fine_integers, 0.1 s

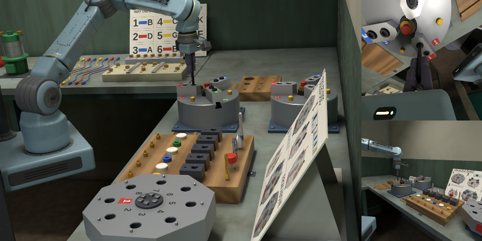R 547 -118 186, 0 0 -100, -90 -43 0, 7. Base. Camera -163 -1643 622, 37 86 -35, 90 -42 -9
54696,-11784,18622,-26588,16714,82,736,0,0,0

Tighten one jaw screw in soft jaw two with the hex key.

54596,-11893,19289,-27762,14679,64,0,-11,-12,-1
